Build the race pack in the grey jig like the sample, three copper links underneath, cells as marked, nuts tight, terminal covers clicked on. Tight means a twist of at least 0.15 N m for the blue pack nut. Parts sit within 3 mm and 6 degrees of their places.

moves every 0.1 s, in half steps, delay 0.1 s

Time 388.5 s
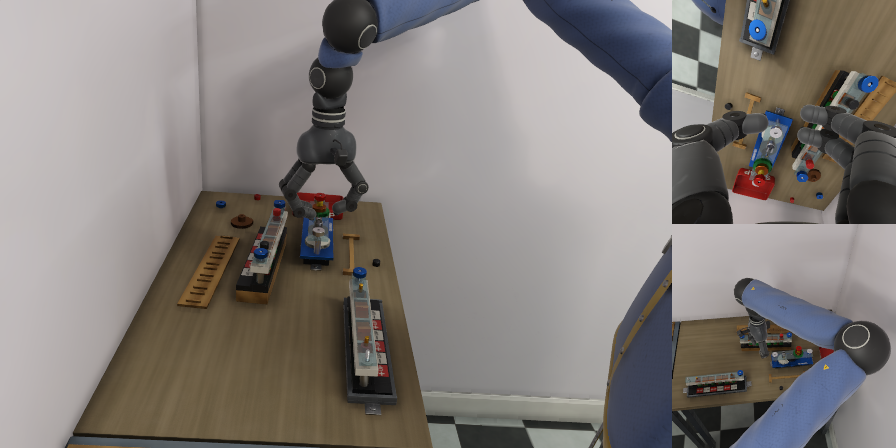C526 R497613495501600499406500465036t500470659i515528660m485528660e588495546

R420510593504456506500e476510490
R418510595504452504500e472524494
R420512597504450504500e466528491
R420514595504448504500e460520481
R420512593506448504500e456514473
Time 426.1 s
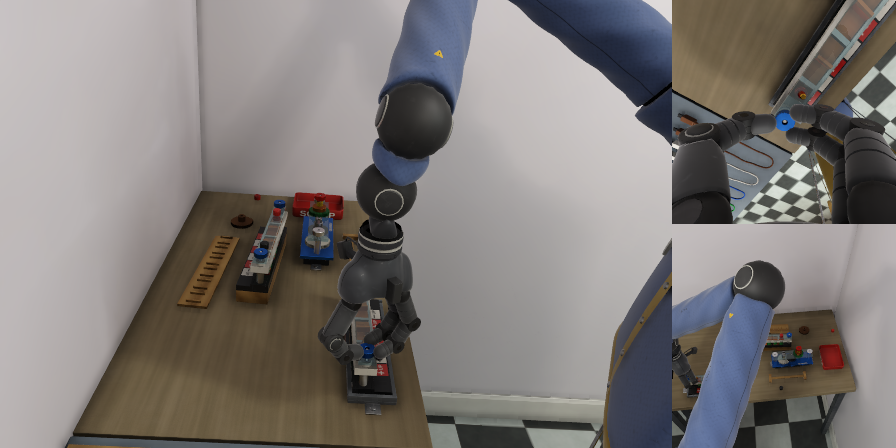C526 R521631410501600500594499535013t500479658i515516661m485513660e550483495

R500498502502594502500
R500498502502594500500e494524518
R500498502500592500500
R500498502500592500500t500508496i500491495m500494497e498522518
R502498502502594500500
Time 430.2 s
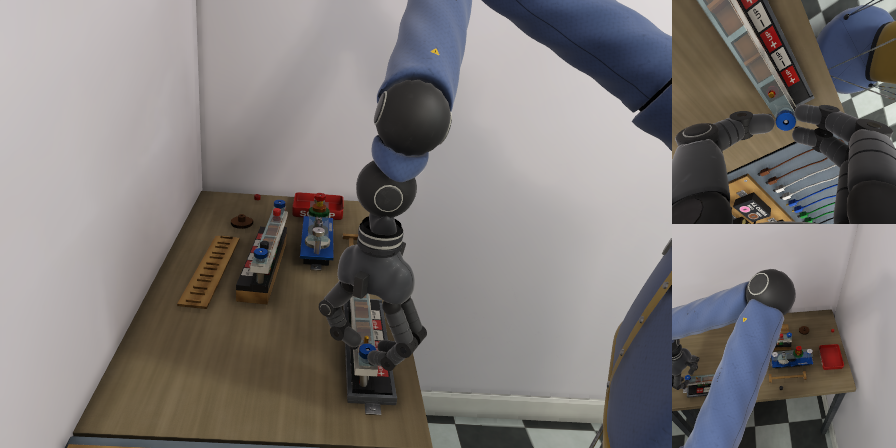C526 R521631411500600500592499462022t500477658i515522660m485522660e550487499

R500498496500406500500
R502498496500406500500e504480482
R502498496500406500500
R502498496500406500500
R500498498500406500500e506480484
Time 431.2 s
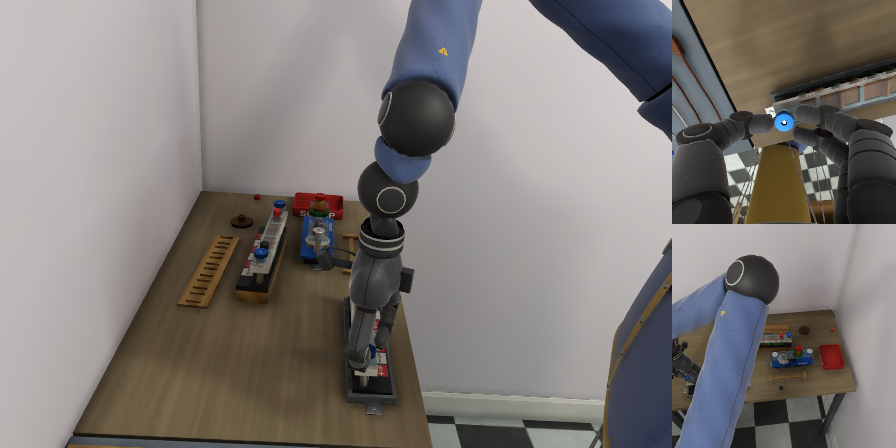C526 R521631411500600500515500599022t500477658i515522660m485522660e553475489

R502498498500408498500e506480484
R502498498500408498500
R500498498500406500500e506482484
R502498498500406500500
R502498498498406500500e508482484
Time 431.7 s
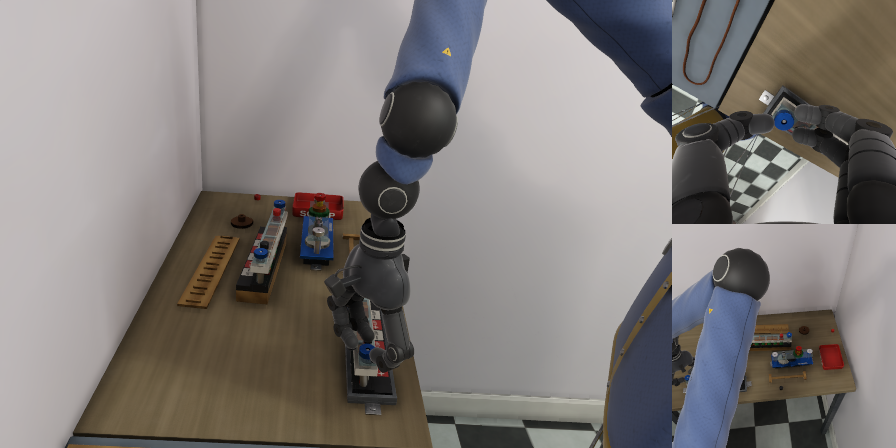C526 R522631411500600501432499573022t500477658i515522660m485522660e554469483

R502498500498408500500
R502502500500420500500
R500504498500438500500e500494484
R500502498500466500500
hold
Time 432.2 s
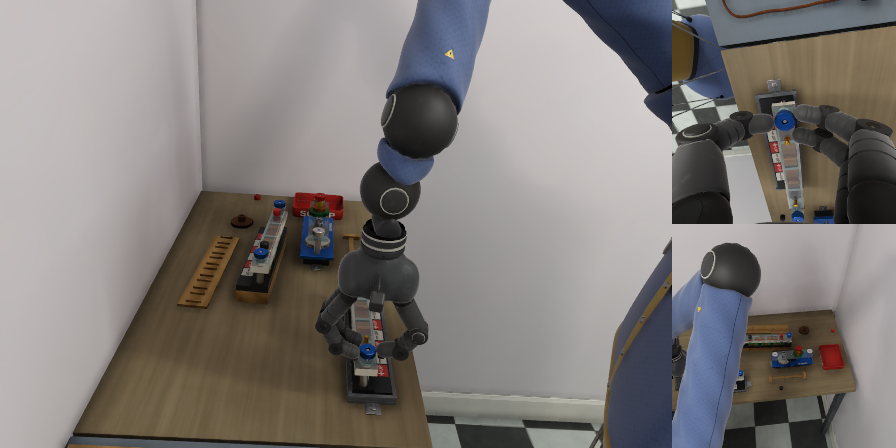C526 R522631411499600500400499509022t500477658i515522660m485522660e556465479

hold
R500498498500500500500t500501500i500499500m500499500
Rt500506500i500495500m500495500
Rt500505500
Rt500499500i500495500m500495500
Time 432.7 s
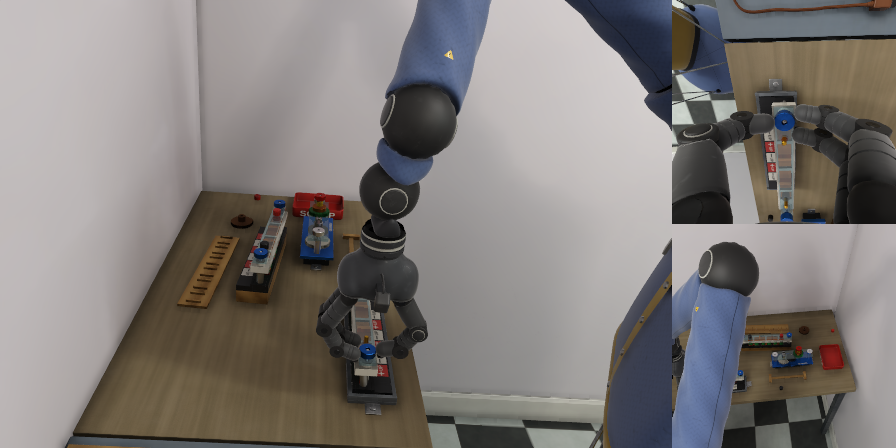C526 R522631411500600499400500507017t500479659i515519660m485519660e556466479

R500498498t500498500i500495500m500495500
Ri500500499m500495500
Rm500495500
Rm500495500
Rt500503499i500497499m500499499
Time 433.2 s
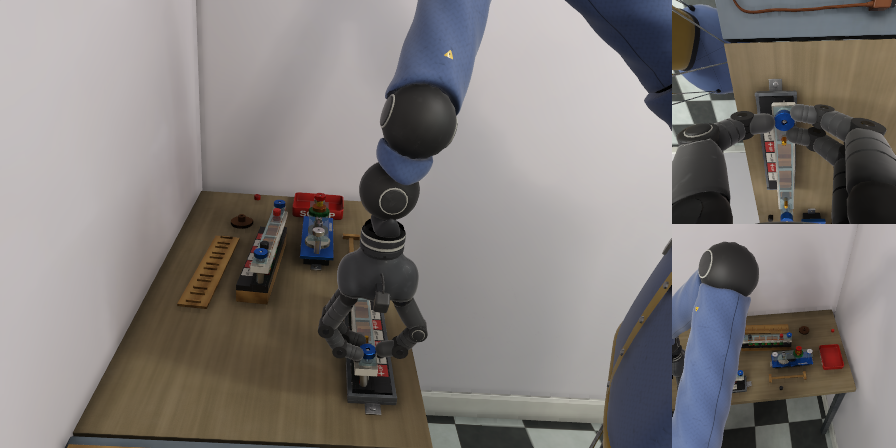C526 R522631411500600499400500508014t500478659i515516660m485513661e556465479

Rt500506498i500495499m500498498
Rt500505498
Rm500497498
Rt500505497i500495498m500496497
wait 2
R500498498502514500500i500494498
R500498496502530500500i500495498
R500496496500552500500
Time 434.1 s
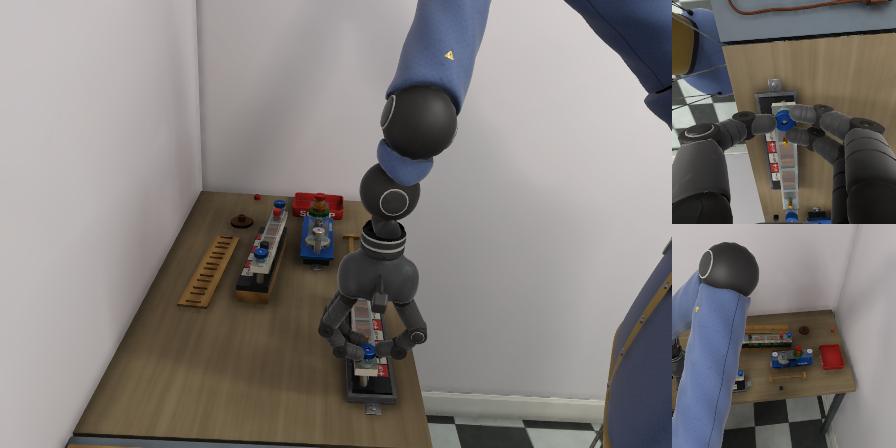C526 R522631411499600500402499519012t500480658i515515660m485513660e555466479

R500496496500572500500e494516520
R500498496500584500500m500495497
R500498496500590500500t500506497i500494497e494520520
R498496496502594500500t500507497m500494497
R498496496502594500500
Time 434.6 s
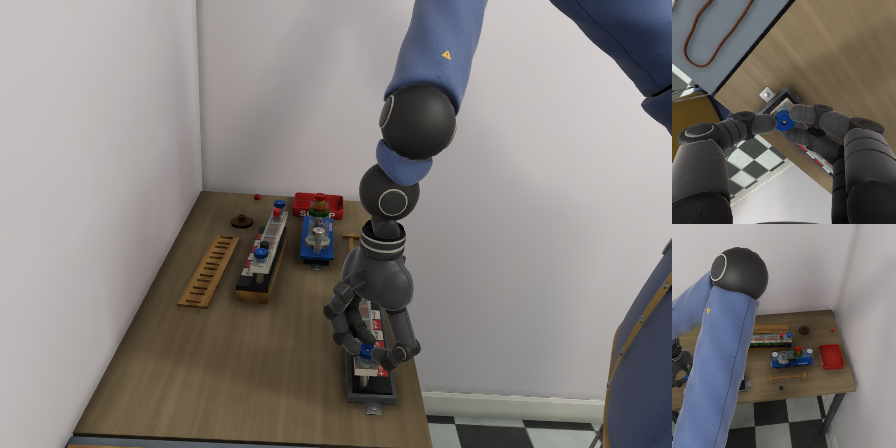C526 R522631411500600500445500583011t500480658i515515660m485513660e554471484

R498498496500594502500t500508497i500493497m500493497e492524522
R498498498500594502500
R500498498502592500500
R500498498502592500500e492522518
R498498498500594500500
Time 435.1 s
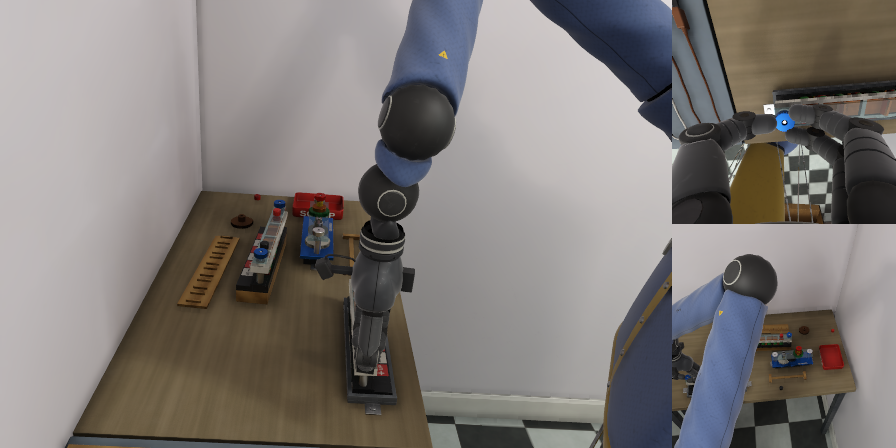C526 R521631410500600500531500595011t500480658i515515660m485512660e552477490

R498498500500594500500e494524522
R500498500500594500500
R500498500502592500500e494522518
R500498500502592500500
R500498500500594500500e496524520
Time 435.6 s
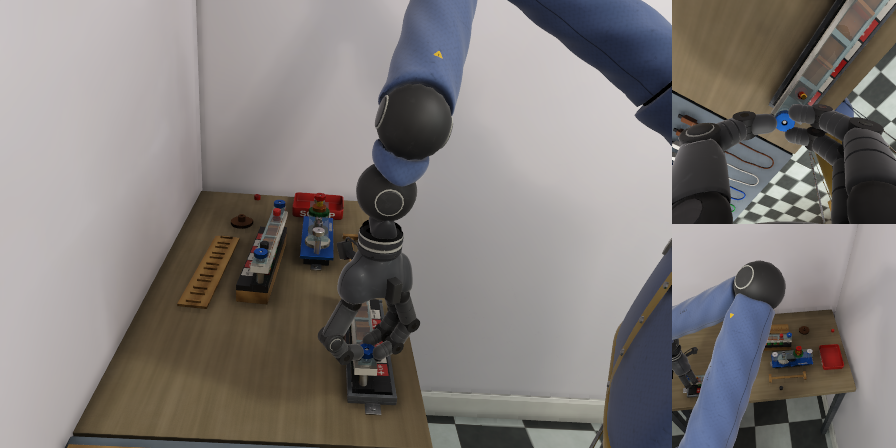C526 R521631411500600500594500535011t500480658i515515660m485512660e550483495

R500498500500594500500
R500498500500594500500
R500498502502592500500e496524518
R500498502502592500500i500492496m500493496
R502498500500594500500e500518518
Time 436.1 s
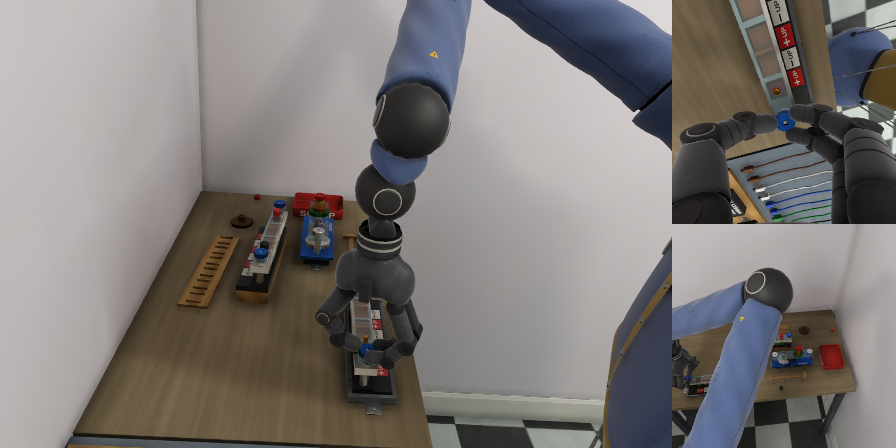C526 R521631411501600500586500449011t500481658i515515660m485513660e549490500

R502498500500594500500
R502498500502592500500
R502498500500592500500e498524518
R502498500500594500500
R502498500500594500500
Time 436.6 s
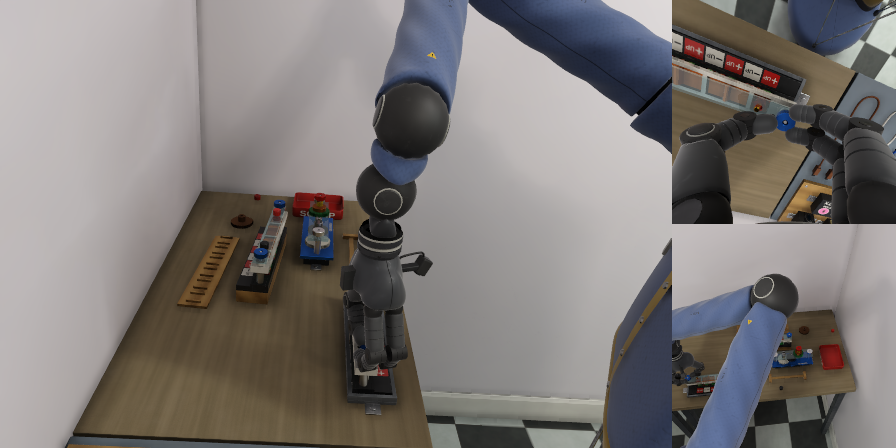C526 R521632411500600499513499401011t500481658i515515660m485513660e548495504

R502498498500592500500e498522514
R504498498500592500500
R502498496500594500500
R502498496500594500500e496524510
R502498496500594502500
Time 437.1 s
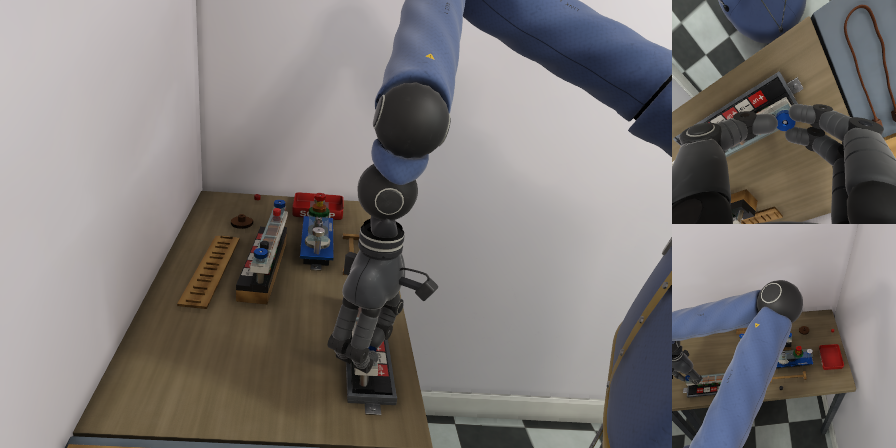C526 R522632411500600499431500428011t500481658i515515660m485513660e547501507

R502498496500590502500e498518508
R502498496500578500500
R500498496500562500500t500506498i500492495
R500498496500536500500
hold
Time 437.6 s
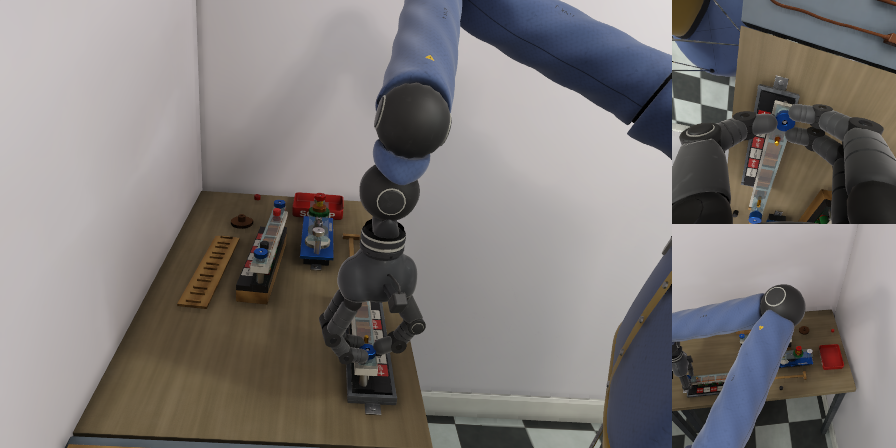C526 R522632411500600499402499483011t500480659i515515660m485513660e546505508

Rt500506498m500494497
Rt500505498i500493496m500495497
Rt500504499i500495497m500496498
Rt500501499i500498499m500499499
R500496496500496500500t500499500i500501500m500501500
R502496496500488500500t500498500i500502500m500502500
R502494496500476500500t500497500i500504500m500503500e504490498
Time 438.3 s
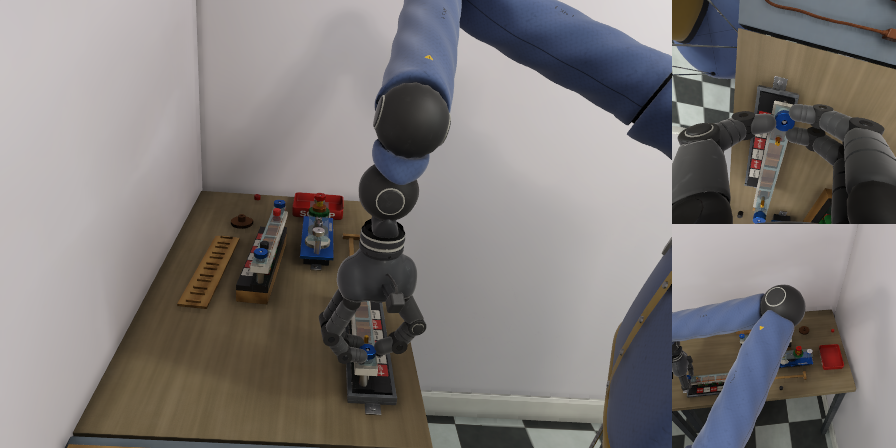C526 R522631411500600499402500480014t500478659i515516661m485514661e546505508

R500492498500452500500t500496500i500505500m500505500
R500492498500432500500i500505499m500508499
R500496498500418500500t500500499e504484496
R500498500500410500500t500502500m500503500
R500498500500406500500t500502500e506482494
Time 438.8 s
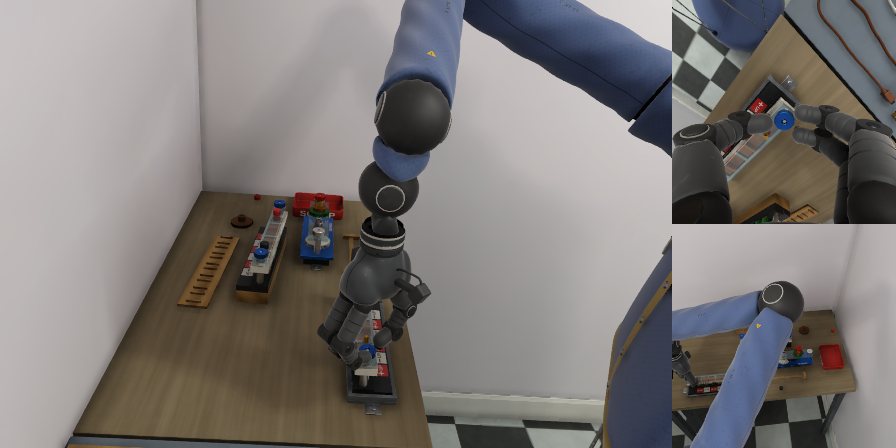C526 R522630411500600499435500424024t500476658i515522660m485522660e547500506

R500500498500406500500
R500498498500406500500e504482492
R500496498500406500500
R500498498500406500500e504482492
R500500498500406500500
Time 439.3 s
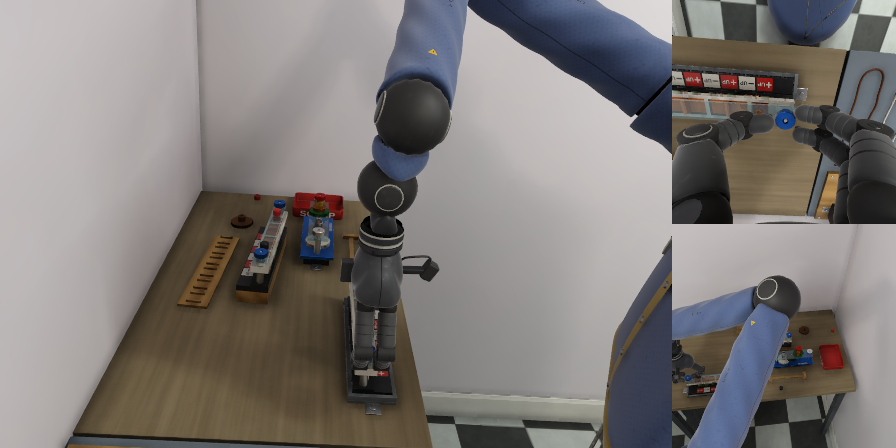C526 R521631411500600499520499402022t500477659i515522660m485522660e548494503

R498498496500406500500e504480488
R500498496500406500500
R500498496500406500500e504482488
R500498498500406500500
R500496498500406500500e506480488
